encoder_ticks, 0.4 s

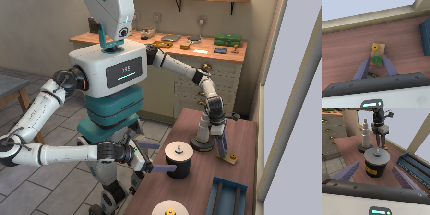R joints 47 64 -67 118 -78 29 -40, 446 -76 114, 30 83 -48, 94 -35 -2, 128. L joints 65 32 -70 86 -127 89 69, 579 201 35, 27 10 -96, 35 -94 0, 48. Torso joints 350. Base. Camera 888 -587 779, -57 63 -53, 74 67 0
2588,2771,1286,3387,1161,2378,1596,128,2786,2414,1256,3031,598,3058,2837,48,350,0,0,2048

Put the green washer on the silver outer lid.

2588,2771,1286,3387,1161,2378,1596,128,2787,2414,1256,3032,598,3059,2837,29,350,0,0,2048
